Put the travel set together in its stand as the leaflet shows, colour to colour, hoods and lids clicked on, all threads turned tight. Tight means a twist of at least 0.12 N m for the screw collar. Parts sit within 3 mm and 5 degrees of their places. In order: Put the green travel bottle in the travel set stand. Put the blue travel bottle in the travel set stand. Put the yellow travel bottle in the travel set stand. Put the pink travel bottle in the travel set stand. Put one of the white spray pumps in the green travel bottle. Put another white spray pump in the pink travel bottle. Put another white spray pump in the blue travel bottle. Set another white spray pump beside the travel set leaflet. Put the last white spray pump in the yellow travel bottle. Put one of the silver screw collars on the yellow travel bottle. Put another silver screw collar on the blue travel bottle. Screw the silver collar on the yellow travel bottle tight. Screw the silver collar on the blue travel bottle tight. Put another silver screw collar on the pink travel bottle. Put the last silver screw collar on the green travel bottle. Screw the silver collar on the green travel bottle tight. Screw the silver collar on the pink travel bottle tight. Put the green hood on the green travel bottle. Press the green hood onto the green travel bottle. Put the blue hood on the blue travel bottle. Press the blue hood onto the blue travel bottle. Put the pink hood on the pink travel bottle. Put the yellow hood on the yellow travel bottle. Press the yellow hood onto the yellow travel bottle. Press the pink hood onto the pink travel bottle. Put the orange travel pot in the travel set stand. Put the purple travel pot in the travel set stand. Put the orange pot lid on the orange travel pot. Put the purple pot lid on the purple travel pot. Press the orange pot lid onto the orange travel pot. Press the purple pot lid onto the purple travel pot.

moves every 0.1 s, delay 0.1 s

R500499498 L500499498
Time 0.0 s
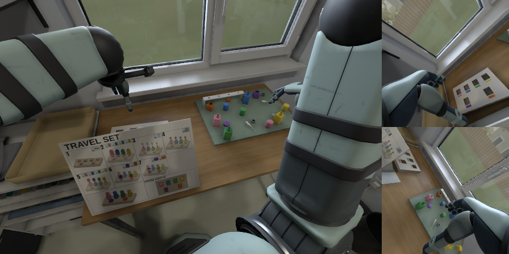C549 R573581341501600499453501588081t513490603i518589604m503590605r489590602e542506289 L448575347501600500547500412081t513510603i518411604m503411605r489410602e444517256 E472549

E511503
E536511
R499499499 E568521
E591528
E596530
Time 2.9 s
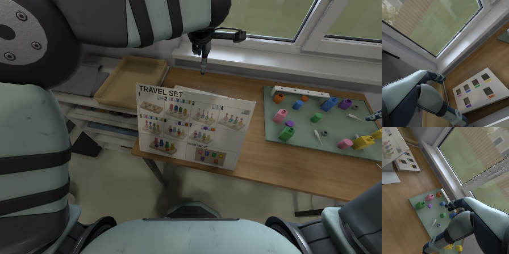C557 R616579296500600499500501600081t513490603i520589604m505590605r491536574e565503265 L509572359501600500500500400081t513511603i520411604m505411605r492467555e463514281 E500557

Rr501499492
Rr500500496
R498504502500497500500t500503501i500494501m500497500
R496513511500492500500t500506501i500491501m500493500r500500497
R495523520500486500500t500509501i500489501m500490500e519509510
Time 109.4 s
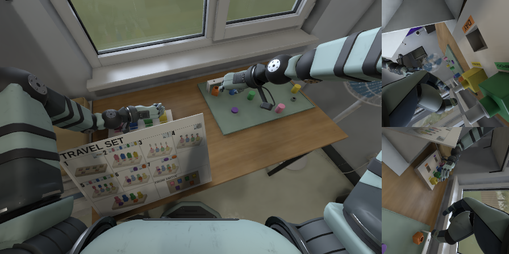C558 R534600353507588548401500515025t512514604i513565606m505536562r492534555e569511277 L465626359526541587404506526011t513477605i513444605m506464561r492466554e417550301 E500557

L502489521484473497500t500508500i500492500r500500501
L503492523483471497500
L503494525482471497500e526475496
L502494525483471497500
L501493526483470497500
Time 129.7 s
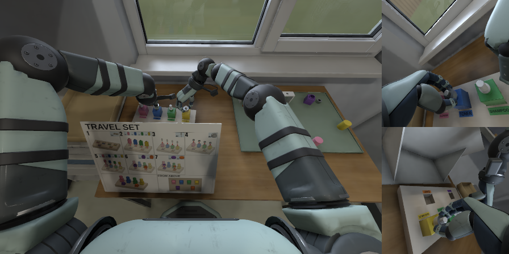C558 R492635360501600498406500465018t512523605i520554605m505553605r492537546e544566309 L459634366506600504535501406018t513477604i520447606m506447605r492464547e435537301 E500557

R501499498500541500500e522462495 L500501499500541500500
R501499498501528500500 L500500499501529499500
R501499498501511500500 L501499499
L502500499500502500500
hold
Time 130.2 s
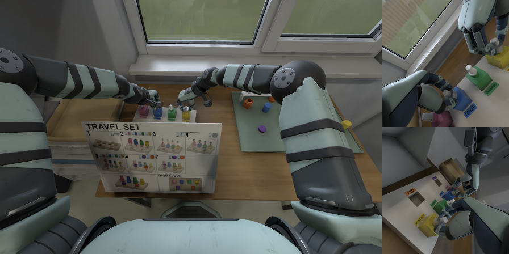C558 R493636360500600498401501514018t512523605i520554605m505553605r492537546e553551308 L459634366508600501487502401018t513477604i520447606m506446606r492464547e424537298 E500557

hold
hold
Rt503512496
R500499499
hold
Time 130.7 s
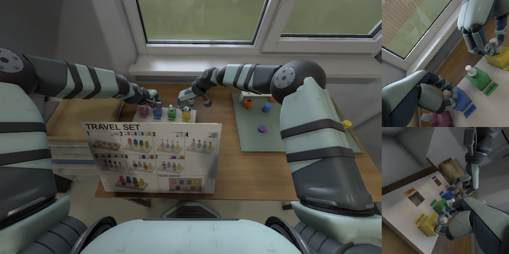C558 R493636360500600498401500514018t512523605i520554605m505553605r492537546e552551308 L459634366507600501487502401018t513477604i520447606m506446606r492464547e423537298 E500557

hold
hold
R500500499500516500500 L501500499500516500500
R500500499500534500500 L501500499500534500500
R500499498500545500500 L500500499500545500500
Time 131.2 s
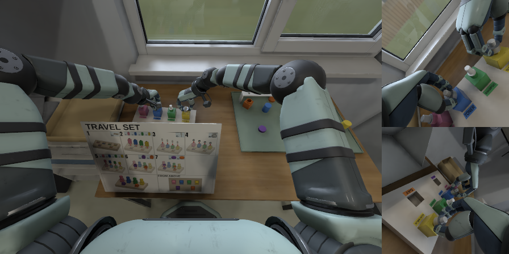C558 R492636360500600497402501521018t513523604i520554605m505553605r492537546e552550307 L459634366507600500479501402018t513477604i520447606m506447606r492464547e422537298 E500557

R500499498500548500500 L501500499500549500500
R501500498500550500500 L501500499500550500500
R501500498500550500500 L501500499501550500500
R500500498500550500500 L501500499501550500500
R500499498500547500500t501509498i500495499m500496499 L501500498500547500500t501491498i499505498m499504498
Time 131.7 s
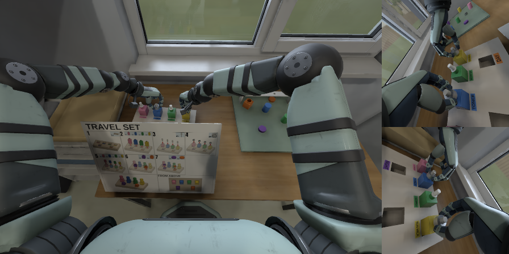C558 R493636360499600498452502588018t513523604i520554605m505553605r492537546e549541304 L460634366504600495412501452018t513477604i520447606m506447606r492464547e420546301 E500557

R500499498500529500500t500503500i500498500m500499500 L501500498500529500500t500497499i500502499m500501499
Rt500499500i500501500m500501500 Lt500501500i500499500m500499500
hold
R501500499t501499500i499501500m500501500 Lt500501500i500499500m500499500
Ri499501500m500501500 Li500499500m500499500
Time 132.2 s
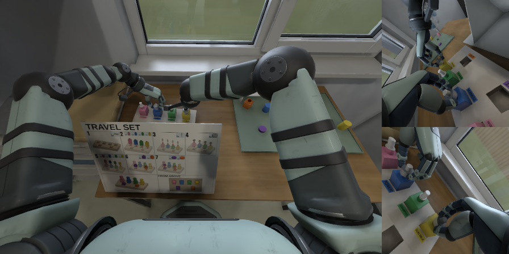C558 R493636359498600498493501600021t512522605i520555606m505555605r492537546e539541303 L459635365502600495400501494021t513479605i521446606m505446605r492464547e425556305 E500557

Rt500497500i500503500m500503500 Lt500503500i500497500m500496500
Rt500494500i500508500m500508500r500499502 L501499499t500507500i500492500m500492500r500501502
Rr500498505 Li499492500m500492500r500501504
Rt500497500i500504500r500498506 Lm500495500r500501504
Rr500498505 L502499498t500501500r500501505
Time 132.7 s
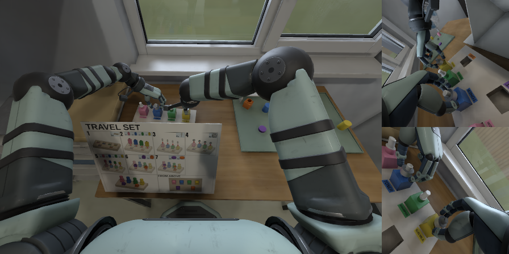C558 R493636359498600498493502600033t512517605i520562606m505561605r492535548e539542303 L460635365502600494400501493033t513484605i520439606m505438605r492465549e425556305 E500557

Rr500499504 Lt500499500r500501504
Rr500500503 Lr500501504
hold
hold
R502499499501484499500 L499498499503484501500
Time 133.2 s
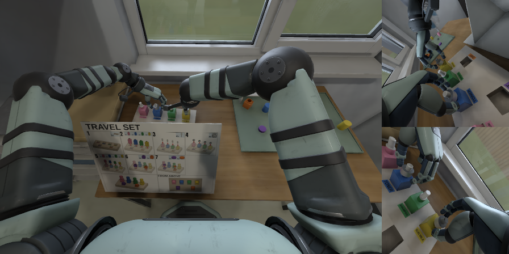C558 R493636359498600498493502600035t512516605i520563606m505563605r492534555e539542303 L460635365502600494400501493036t513485605i520437606m505437606r492467555e425555305 E500557

R503499500501468499500 L497497499506467502500e486468486
R504499500501455499500 L498497497505454502500
R502499499501447500500 L501498496502448501500
R501498499500443501500 L501499498500445501500
R500499500500443501500t500502500i500496500m500498500 L501500499500444501500t499498500i500503500m500502500
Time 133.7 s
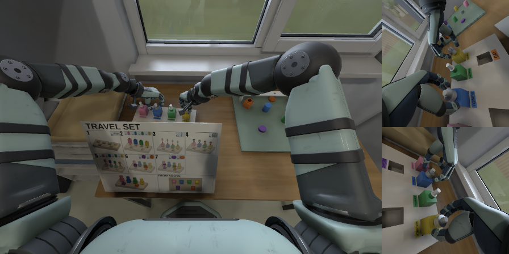C558 R493635360500600499439501579035t512516605i520563606m505563605r492534555e550541304 L459634365501600500421501438036t513485605i520437606m505437606r492467556e420541299 E500557

R500500500500443500500t500505500i500493500m500495500 L502500500500443500500t499495500i500506500m500506500
R501499499501444500500t500505500 L502499499500445500500e532494508
R501499498501450500500t500505500i500493500m500495500 L501498499501451500500t500495500i500506500m500506500
R500499498500456500500t500505500i500493500m500495500 L501499499501456501500t500496500i500506500m500506500
R500500498499464500500t500505500i500493499m500495500e478547503 L501499500500463501500t500496500i500506500m500506500
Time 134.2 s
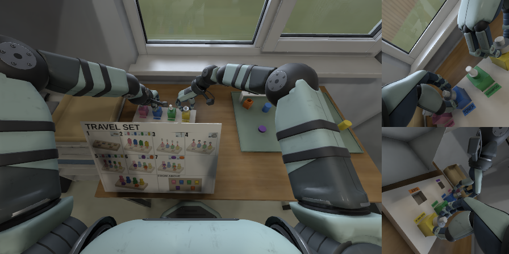C558 R493635360500600500400500493024t513521605i520556606m505558605r492534555e549555308 L459634365501600500507500400025t512480605i520443606m505442606r492467556e431535299 E500557

R500499498500478500500t500499500i500499499m500495500 L501499499500477500500t500498500i500506500m500506500
Rt500501499i500497499m500499500 Lt501497499i500502499m500502499
R500499497t500507498i499495499m500499499 Lt502491498i499503499m500503498r500500498
R501499497500503500500t500512497i499493498m500498498r500500498 L500500499500503500500t502486496i499504498m500504497
R501499498500511500500t500511498i499494499 L501500499500511500500r500500497
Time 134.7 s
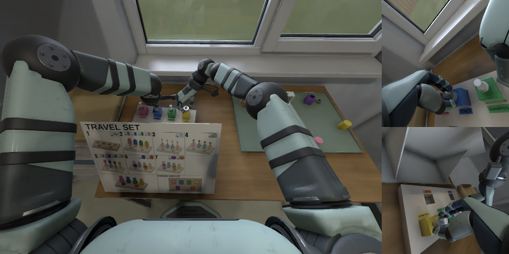C558 R492636360500600499409499459020t513521605i520553606m505554605r492534555e544566309 L459634365501600501541501409020t512479605i520447606m505446606r492466555e441537302 E500557

R501499498500521500500i499494498m500497499r500500498 L500500499500521500500i499507498m499507498
R501499498500534500500r500500498 L499499499500534500500r500500498
R501499498500544500500t502509498i499493498m500496499r500500498 L499499499500544500500r500500498
R501499499500548500500 L499500499500548500500r500500498
R501500499500549500500t504509498r500500498 L500500499500549500500
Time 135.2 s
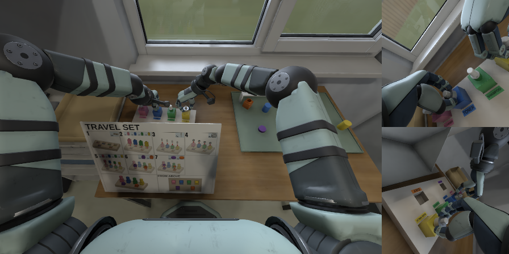C558 R493636360500600499400500504018t511523604i521552606m506555605r492534552e553553308 L459634365501600500496500400018t513477604i520447606m505446606r492466552e429535299 E500557

R501500499500549500500r500500498 L500499500500549500500r500500498
R501500499500549500500i498494498r500500498 L499499500500549499500
R501500500501549500500r500500498e488495498 L499499500501549499500
R501500500501549500500r500501498 L499500500501550500500t499489497r500499498
R501500500500549500500t503511497i499493498m499496498 L500500500501549500500
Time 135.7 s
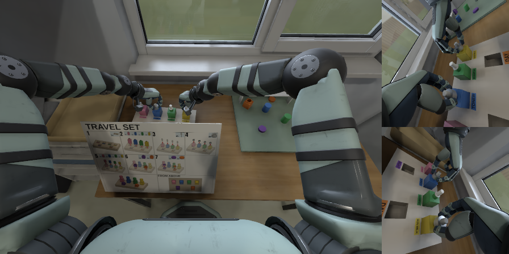C558 R493636360500600499447501585019t512522605i520552606m506554605r492534549e552544305 L459634366501600501416501446018t514477604i520447606m505447606r492466549e421544300 E500557

R501500499500544500500t502508498i499495499m499497499 L500499499500544500500t499492498i499505498m500504498r500500499
R501500499500527500500t501502500i500498500m500499500r500499501 L500499498500526500500t500498500i500501500m500501500r500501501
R502499499500509500500t500499500i499500500m501501500 Lt501500500i500499500m500499500
Rt500499500i500501500 Lt500501500
Rt500499500m500501500 Li500499500m500499500
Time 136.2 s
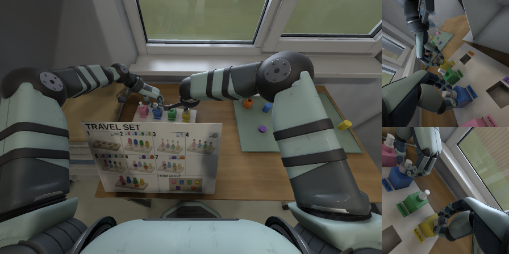C558 R493636360500600499493501600020t512522605i521553606m505555605r492534549e542545304 L459634366501600501400501494020t514478604i520446606m505446606r492467548e424552304 E500557

R501500499t500499500i500501500m500501500 Lt500501500i500499500m500499500
Rt500496500i500503499m500504500 Lt500503500i500497500m500496500
Rt500494500i499509499m500507500r500500502 Lt499507500i500492500m500492500r500500502
Ri499509499r500500504 L501499499t499506500r500500504
Rt501498500r500500505 Lt499503500m501495499r500500504
